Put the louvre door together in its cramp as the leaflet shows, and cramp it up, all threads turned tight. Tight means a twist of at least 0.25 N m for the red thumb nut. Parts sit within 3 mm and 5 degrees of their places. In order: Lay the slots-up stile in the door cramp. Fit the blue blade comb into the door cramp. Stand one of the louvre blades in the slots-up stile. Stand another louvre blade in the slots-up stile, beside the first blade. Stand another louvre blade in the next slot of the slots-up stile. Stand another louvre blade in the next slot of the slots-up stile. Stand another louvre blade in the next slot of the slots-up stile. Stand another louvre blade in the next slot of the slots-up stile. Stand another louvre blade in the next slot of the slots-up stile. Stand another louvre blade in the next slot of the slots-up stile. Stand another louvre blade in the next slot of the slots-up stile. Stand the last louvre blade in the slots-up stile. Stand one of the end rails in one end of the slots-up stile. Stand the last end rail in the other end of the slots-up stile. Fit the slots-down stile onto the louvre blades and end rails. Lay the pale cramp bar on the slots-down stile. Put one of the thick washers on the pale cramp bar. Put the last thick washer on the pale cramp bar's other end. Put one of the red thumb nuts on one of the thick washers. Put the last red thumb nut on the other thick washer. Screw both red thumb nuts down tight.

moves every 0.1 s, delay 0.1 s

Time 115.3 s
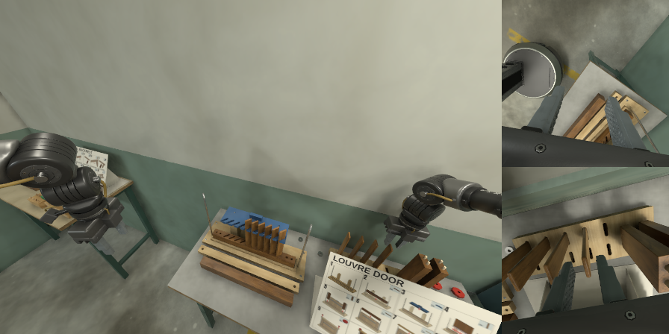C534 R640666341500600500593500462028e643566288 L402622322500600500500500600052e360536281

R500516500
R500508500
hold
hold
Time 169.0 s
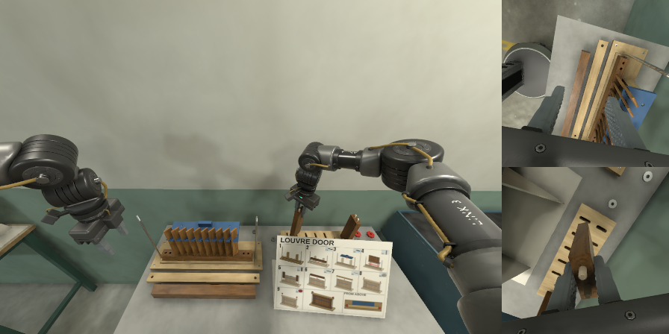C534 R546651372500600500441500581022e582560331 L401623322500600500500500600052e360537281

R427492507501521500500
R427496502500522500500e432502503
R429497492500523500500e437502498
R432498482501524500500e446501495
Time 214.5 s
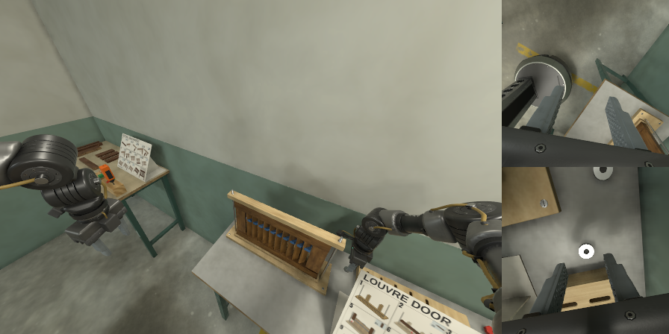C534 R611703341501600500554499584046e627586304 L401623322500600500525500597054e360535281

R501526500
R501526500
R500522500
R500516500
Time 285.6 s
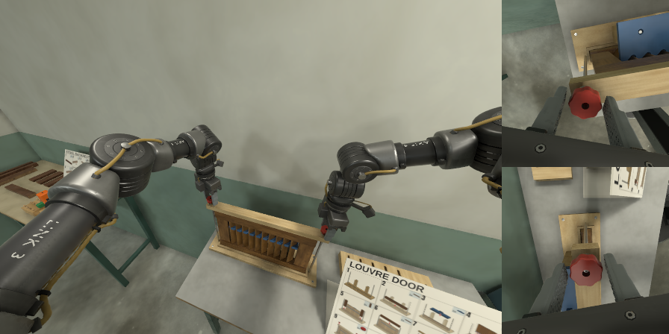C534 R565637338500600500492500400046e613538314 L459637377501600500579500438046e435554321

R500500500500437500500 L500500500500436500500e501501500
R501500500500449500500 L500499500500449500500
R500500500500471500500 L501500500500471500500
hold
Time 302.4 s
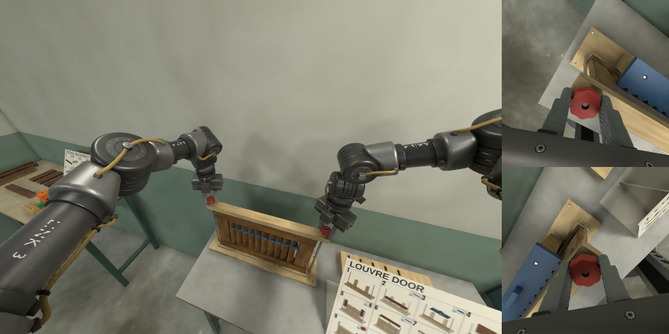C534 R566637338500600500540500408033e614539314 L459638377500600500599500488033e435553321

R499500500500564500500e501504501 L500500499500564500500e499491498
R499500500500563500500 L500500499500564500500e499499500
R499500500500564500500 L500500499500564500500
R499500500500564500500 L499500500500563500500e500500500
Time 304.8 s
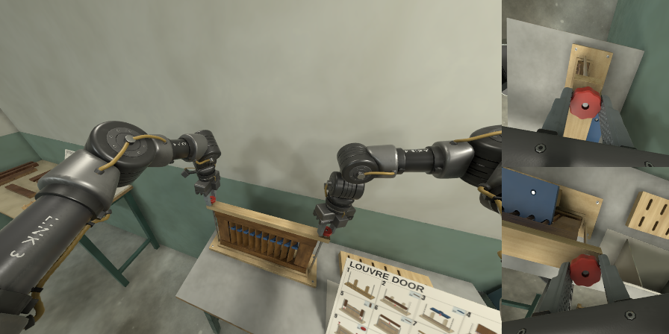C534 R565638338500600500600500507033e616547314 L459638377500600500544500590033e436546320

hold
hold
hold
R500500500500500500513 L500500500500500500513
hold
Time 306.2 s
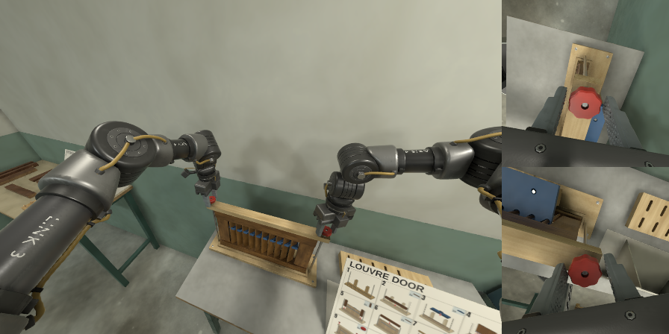C534 R565638338500600500596500528046e617547314 L459638377500600500524500597046e436548320

R499500499500435500500e499495500 L499500500500436500500
R500500500500435500500 L500500499500436500500
R500500500500436500500 L500499499500436500500e500509501
R500500500500437500500 L500500499500436500500e501505500
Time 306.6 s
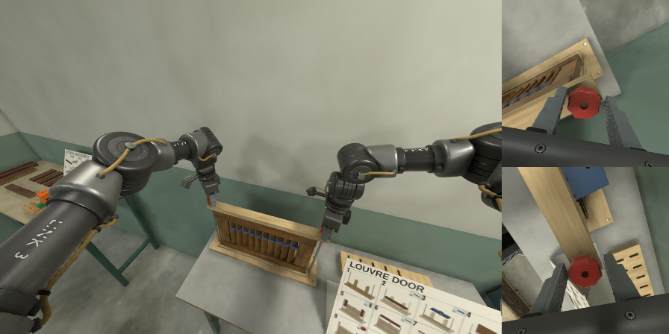C534 R565638338500600500542500591046e616545314 L459638377500600500443500582046e436553321

R500499499501437500500 L499499500500437500500e499500500
R500499499501436500500 L500500500500437500500e500500500
R500500499500436500500 L500500499500437500500e499500500
R500500500500436499500 L500500499500437500500e499501500
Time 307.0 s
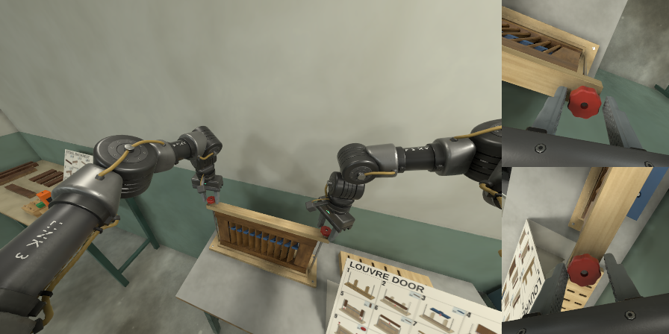C534 R565638338500600500460499592046e616544314 L458638377500600500401500512046e436554321

R500500500500436500500 L500500500500436500500e498498500
R500500500500436500500 L500500500500436500500e499499500
R500500499500437500500 L500500500500436500500e499499500
R500499499500436500500 L500499499500436500500e498500500
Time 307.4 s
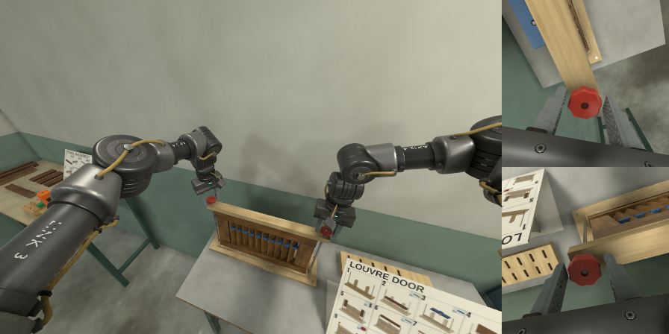C534 R565638338500600500405500531046e615542314 L459638377500600500425500434046e436554321

R500500499500436500500 L500500499500436500500e499501500
R500499500500436500500 L500500499500436500500e499501500
R500500500500437500500 L499500500500437500500e500501500
R500500500500437500500e501503500 L500500500500437500500e500499500
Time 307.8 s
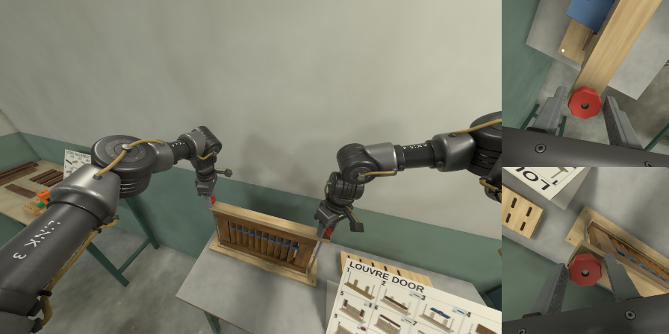C534 R565638338500600500414500449046e614540314 L459638377500600500501500400046e435554321

R500500500500436500500 L500500500500436500500e500499500
R500500500500436500500 L500500499500436500500e499499500
R501500500500436500500 L500499500500436499500e499500500
R500500500500436500500 L500499500500436499500e499500500
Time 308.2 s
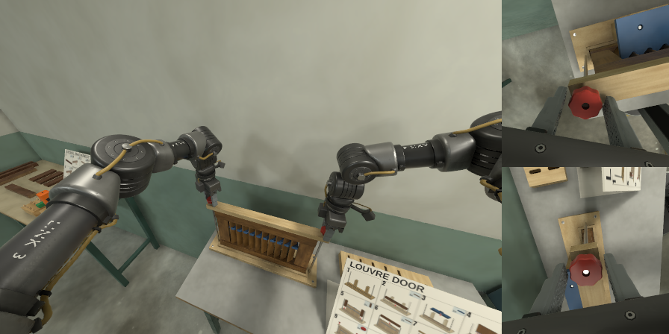C534 R565638338501600500480500402046e614540314 L459638377500600500575500434046e435554321

R499499500500436500500 L500500500500436500500
R499500500500448500500 L500500500500448500500e502503500
R500499500500471500500 L500500499500471500500
hold
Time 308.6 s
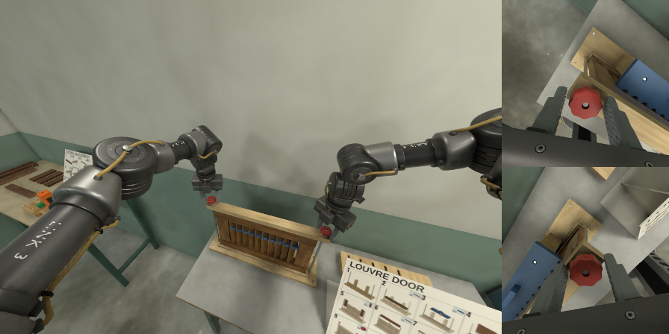C534 R565638338500600501557500418046e613538314 L459638377500600500600500508046e436555321

hold
L500500500
hold
hold
R500500500500500500460 L500500500500500500460
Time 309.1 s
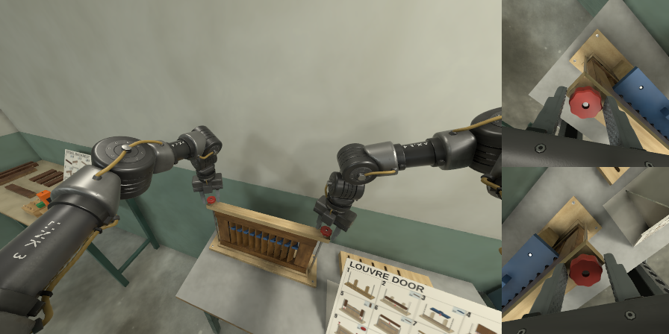C534 R566638338500600501564500423046e613538314 L459638377500600501599500516046e435555321

R500500500500500500460 L500500500500500500460
R500500500500500500460 L500500500500500500460
R499500500500500500466 L500500500500500500466
R499500500500504500500 L500500500500504500500
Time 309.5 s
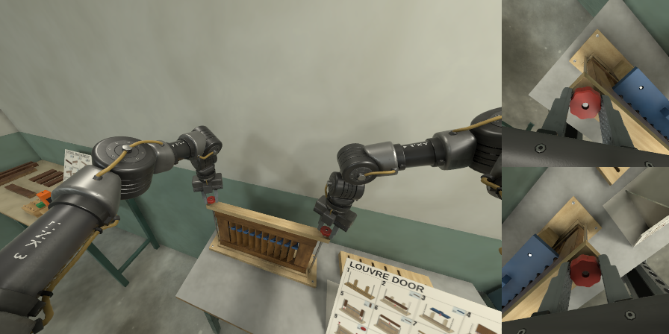C534 R566638338500600500564500423034e613538314 L459638377500600501599500516034e435555321

R499500500500522500500 L500500500500523500500
R499500500500542500500 L500500500500544500500
R499500500500556500500 L500500500500558500500
R499500500500560500500 L500500500500562500500
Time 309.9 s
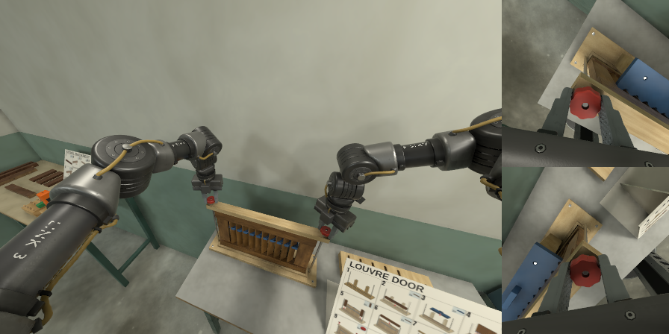C534 R566638338500600500542500409033e613539314 L459638377500600501599500489033e435554321

R499500500500561500500e501503500 L500500499500562500500
R499500500500560500500 L500500499500562500500e501493499
R499500500500560500500 L500500499500562500500
R499500501500560500500 L500500499500562500500e501499500
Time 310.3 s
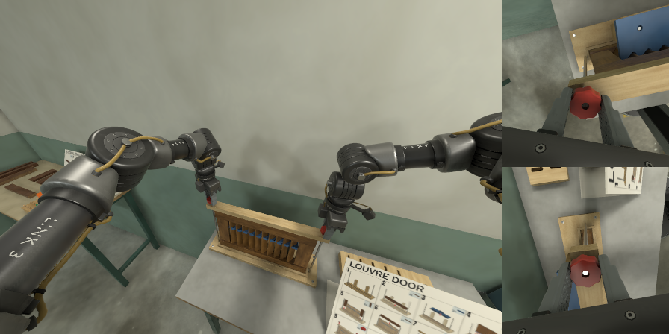C534 R566638338501600500465500406033e614541314 L459638377500600500560500420033e435550321

R499500501500560500500 L500500499500562500500e501500500
R499500501501560500500 L500500500500561500500e501502500
R499500501501561500500 L500500500500562500500e502501500
R499500501500561500500 L499500500500562500500e501500500
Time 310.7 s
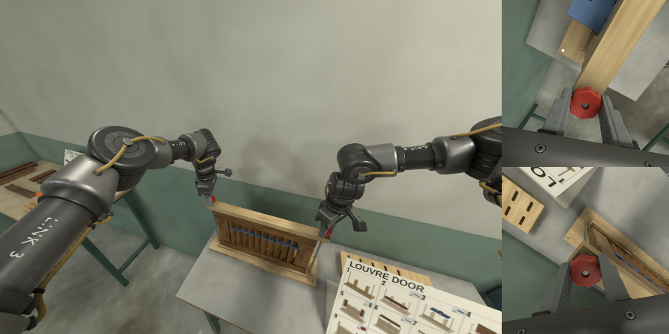C534 R565638338500600500409500459033e615543314 L459638377501600500482500402033e435550320

R499500502501560500500 L499500500500562500500e502499500
R500500502501560500500 L499500500500562500500e501500500
R500500502500560500500 L499500500500561500500e500500500
R500500502500559500500 L499500500500560500500e500501500
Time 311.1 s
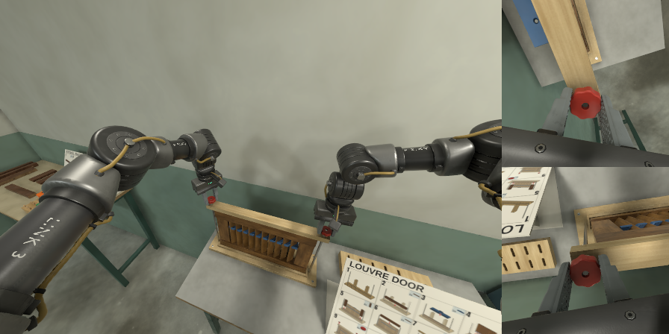C534 R565638338500600500407500536033e615544314 L458638377501600499416500446033e436550321

R500500502500550500500 L499500500500551500500e499500500
R500500502500539500500 L499500500500540500500e499501500
R500500502500532500500 L499500500500533500500
R500500502500531500500 L499500500500531500500e499499500
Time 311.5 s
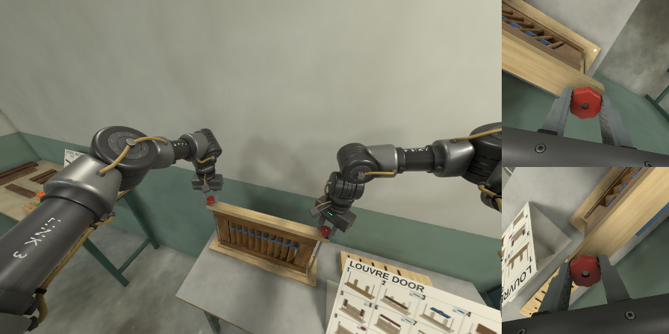C534 R565638338500600500449500586033e616546314 L459638377500600499401500512033e436550321

R500500501500531500500 L499500500500531500500
R501500501500531499500 L499500500500531500500e498500500
R501500501500531499500 L499500500500531500500
R500500501500531500500e499499500 L499500500500531500500e498502501
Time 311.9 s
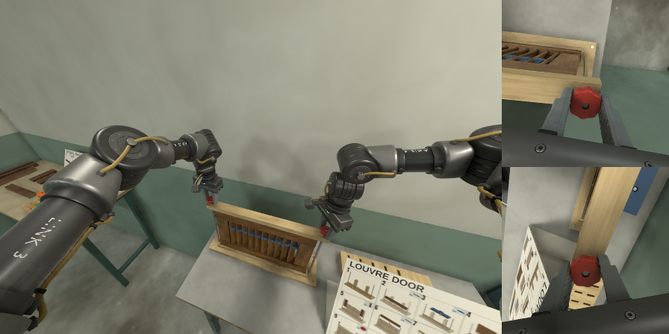C534 R565638338500600500485500599033e616547314 L459638377500600499413500550033e436549320

R500500501500531500500e498491500 L500500500500532500500
R500500501500531500500 L500500500500533500500e499500500
R500500501500531500500e498495500 L500500500500534500500e499500500
R500500501500531500500 L500500501500533500500
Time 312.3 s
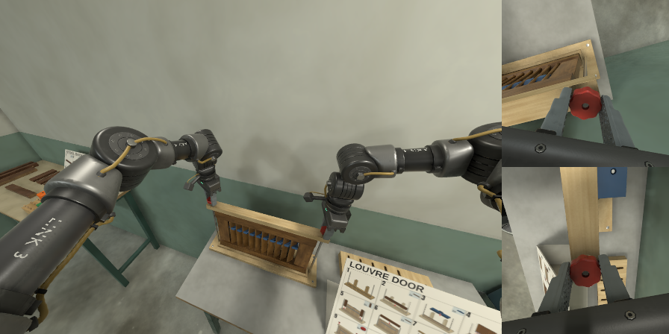C534 R565638338500600500524500597033e616545314 L459638377500600499439500579035e437550321

R500500501500531500500 L501500501500533500500e499499500
R500500501500530500500 L500500500500531500500
R500500501500520500500 L500500500500521500500
R500500501500510500500
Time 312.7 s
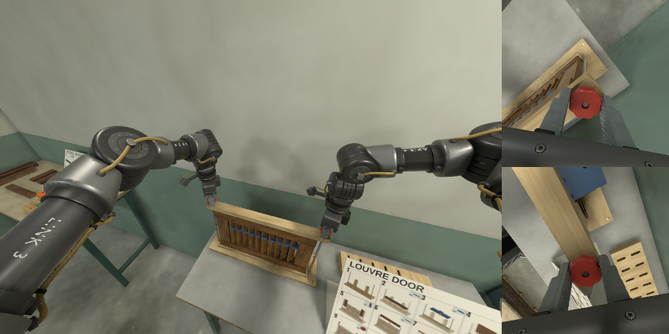C534 R565638338500600500559500581033e616545314 L459638377500600500477500597036e436550320

hold
hold
R500500501500502500526 L500500500500500500525
hold
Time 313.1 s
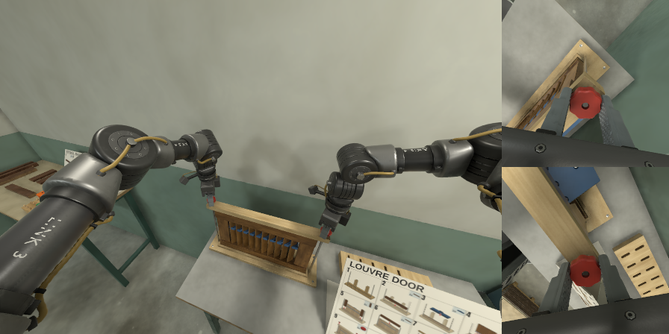C534 R565638338500600500565500576033e616546314 L459638377499600500484500599035e437549320

hold
hold
hold
hold
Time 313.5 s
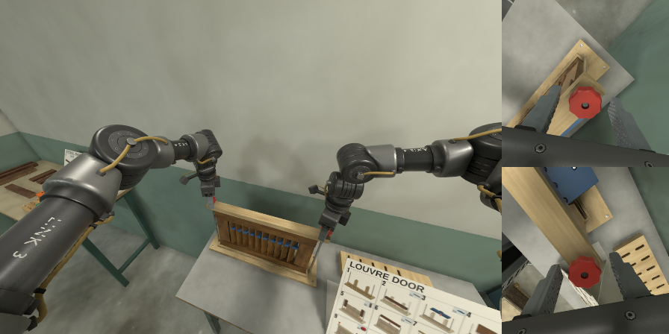C534 R565638338500600500566500575059e616546314 L459638377499600500485500599060e437549320

R500497499 L499497500
R500487499 L500487500
R500474500e501480494 L500473500
R500460499e498465490 L500460499
R500453498e497461488 L499453499
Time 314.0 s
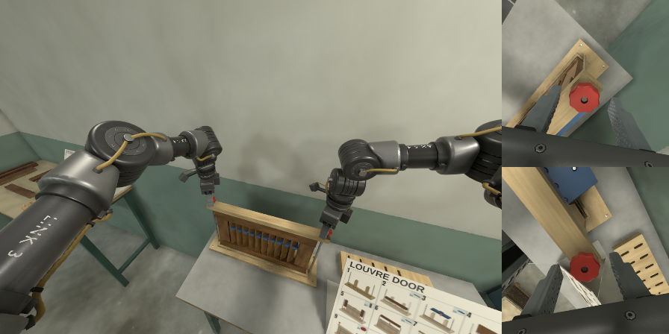C534 R565634338500600500566500575059e616543313 L459634377499600500484500599060e436546319

R499456498e498467488 L499456498
R499466499e498474490 L500465499
R500481500 L501481500
L501493501
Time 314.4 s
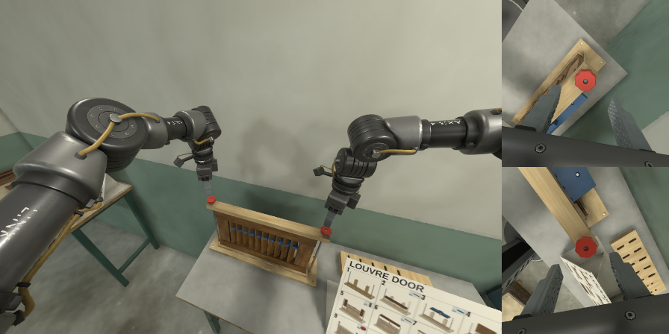C534 R565617338500600501566500575059e616530309 L459617377499600500484500599060e438536318

L500500501
R500500501
hold
hold
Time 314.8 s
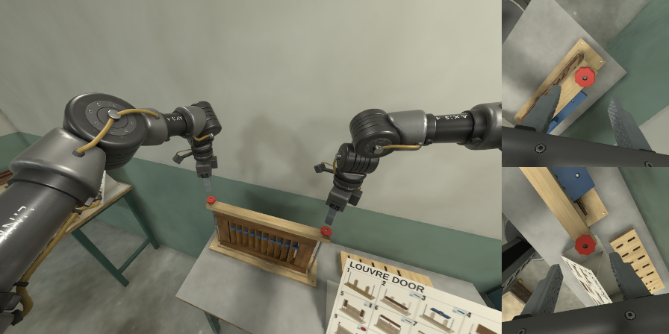C534 R565616338500600500566500575059e615528307 L459616377499600500484500599060e438535316

hold
hold
hold
hold
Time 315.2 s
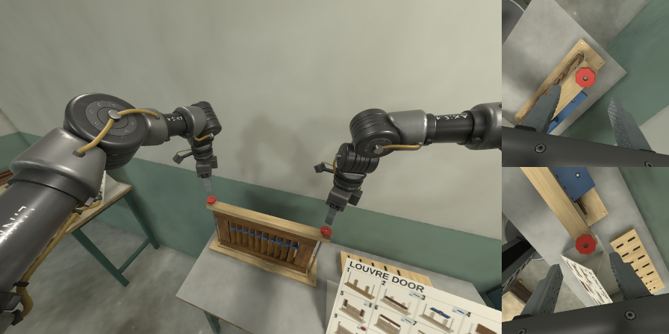C534 R565616338500600500566500575059e615528308 L459615377499600500484500599060e438535317

hold
hold
hold
hold
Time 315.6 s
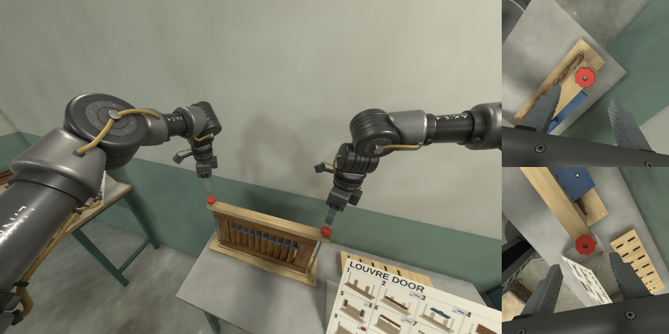C534 R565616338500600500566500575059e615528308 L459616377499600500484500599060e438535317

hold
hold
hold
hold
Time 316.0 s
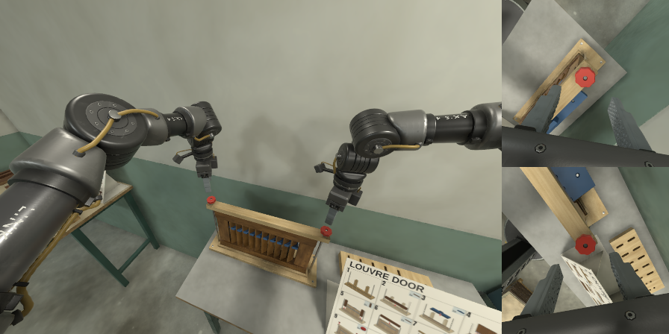C534 R565616338500600500566500575059e615528308 L459616377499600500484500599060e438535317

done
